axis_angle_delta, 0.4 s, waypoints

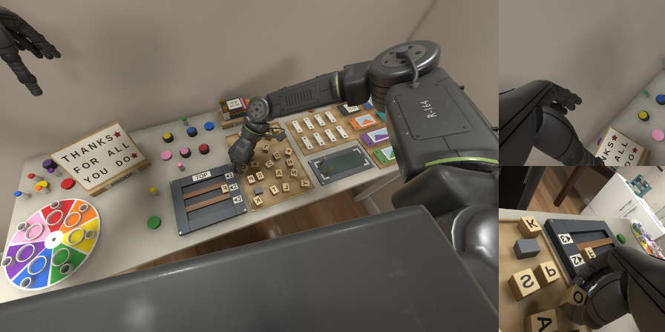R 413 -61 42, 0 0 -100, -59 81 1, 23, tips 13 22 104, 20 57 105, 5 57 105, -8 34 54, -18 33 49. L 482 260 393, 0 0 -100, -100 0 0, 81, tips 13 10 103, 18 -89 104, 3 -90 105, -11 -90 102, -24 -88 86. Base. Head -13 61. Camera 118 -13 598, 47 -10 -88, -22 -98 0

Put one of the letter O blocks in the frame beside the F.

right position: -0.7 1.2 4.2; rotation: -0.01 -0.04 1.00 7.1; gripper: 0.7; thumb: 0.1 1.1 -0.2; index: -0.1 -0.5 -0.1; middle: 0.0 -0.6 -0.2; ring: 0.0 0.0 -0.3; little: 0.1 0.0 -0.3
left position: 0.0 0.0 0.0; rotation: 0.47 -0.88 -0.03 0.1
